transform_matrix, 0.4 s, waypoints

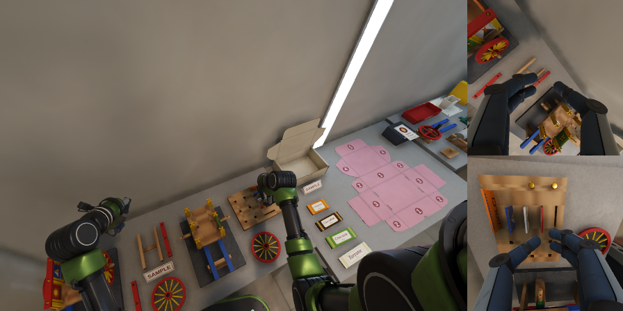R 514 -225 935, -6 -3 -100, -92 -38 7, 12, tips 0 -15 146, 12 14 147, -12 14 146. L 443 298 1121, 32 14 -94, 84 -50 22, 26, tips 0 22 145, 12 -20 146, -12 -21 146. Base. Head -10 51. Camera 107 -13 1793, 61 -11 -78, -17 -98 0
right matrix: 0.378 -0.924 -0.063 0.514 -0.926 -0.376 -0.033 -0.225 0.007 0.071 -0.997 0.935; gripper: 0.012; thumb: 0.000 -0.015 0.146; index: 0.012 0.014 0.147; middle: -0.012 0.014 0.146
left matrix: 0.435 0.840 0.324 0.443 0.857 -0.497 0.137 0.298 0.276 0.218 -0.936 1.121; gripper: 0.026; thumb: 0.000 0.022 0.145; index: 0.012 -0.020 0.146; middle: -0.012 -0.021 0.146
base: 0.000 0.000 0.000
head: -0.174 0.897

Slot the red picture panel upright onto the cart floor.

right matrix: 0.279 -0.958 -0.065 0.521 -0.960 -0.278 -0.018 -0.242 -0.001 0.067 -0.998 0.929; gripper: 0.013; thumb: 0.000 -0.016 0.146
left gripper: 0.025; thumb: 0.000 0.021 0.145; index: 0.012 -0.021 0.146; middle: -0.012 -0.019 0.146
